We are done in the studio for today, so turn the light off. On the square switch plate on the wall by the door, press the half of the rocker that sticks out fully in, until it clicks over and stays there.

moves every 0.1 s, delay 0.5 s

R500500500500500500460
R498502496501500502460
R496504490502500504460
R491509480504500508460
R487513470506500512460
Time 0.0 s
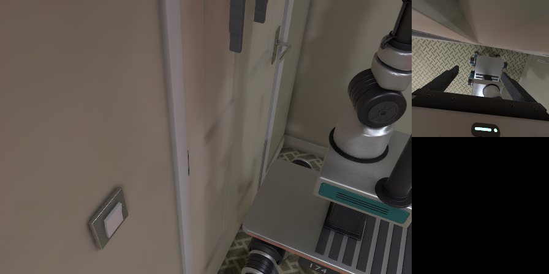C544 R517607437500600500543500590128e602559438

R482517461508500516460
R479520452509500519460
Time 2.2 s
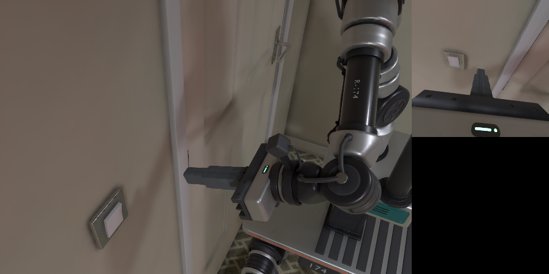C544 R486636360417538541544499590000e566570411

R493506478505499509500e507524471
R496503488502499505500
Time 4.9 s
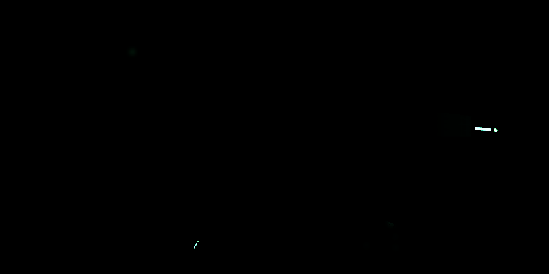C544 R454644346410500543543500590000e550597383

R543500479500500500540e521501484
R527500487500500500523e516501489
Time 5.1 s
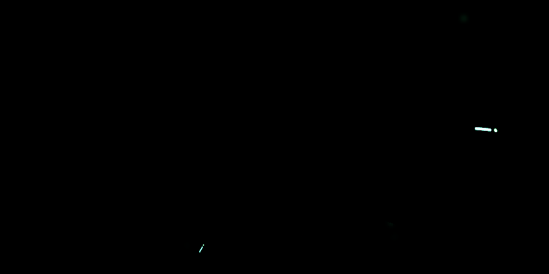C544 R459644344410500543543500590038e551597382

Re510500493
hold
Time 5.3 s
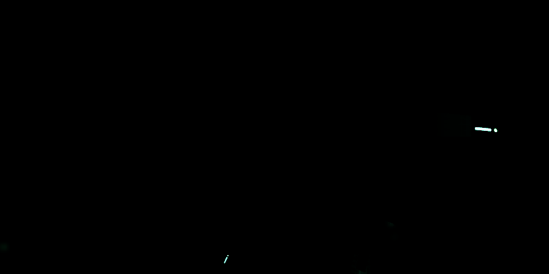C544 R469644339410500543543500590076e555596379

hold
hold
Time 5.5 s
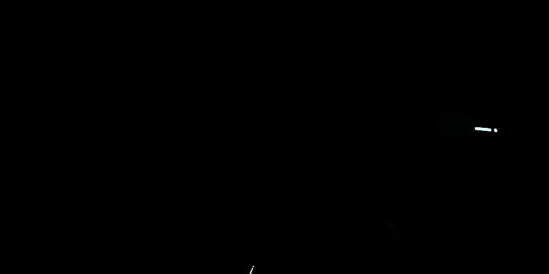C544 R477644335410500543543500590115e559596377

hold
hold
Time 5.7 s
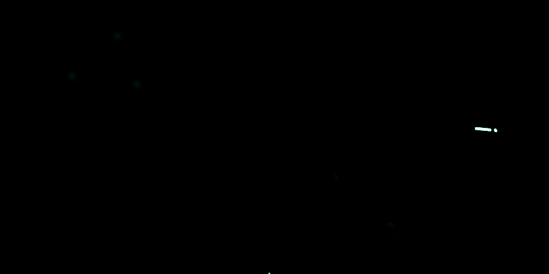C544 R482644333410500543543500590128e562596375

R500500500
hold
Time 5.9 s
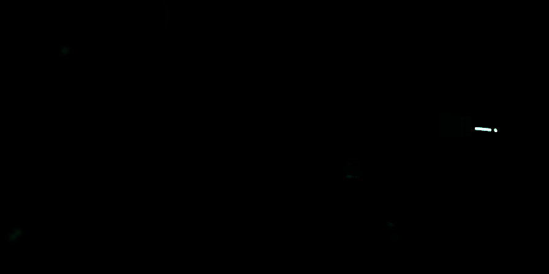C544 R482644332410500543543500590128e563596374

hold
hold
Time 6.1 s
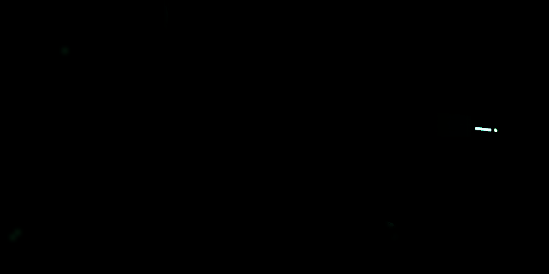C544 R482644332410500543543500590128e563596374

hold
hold
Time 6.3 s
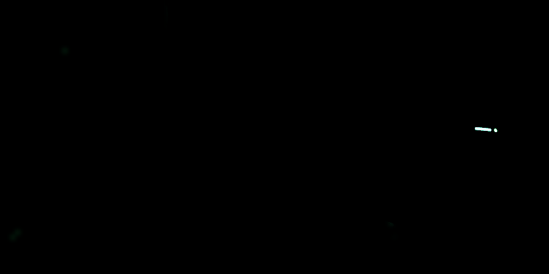C544 R482644332410500543543500590128e563596374

hold
hold
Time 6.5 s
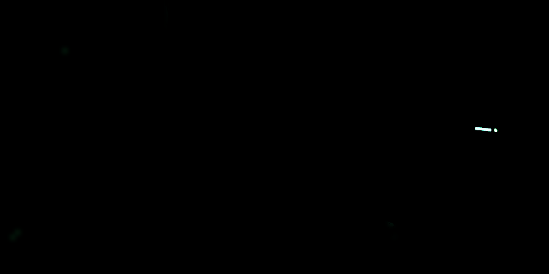C544 R482644332410500543543500590128e563596374

done
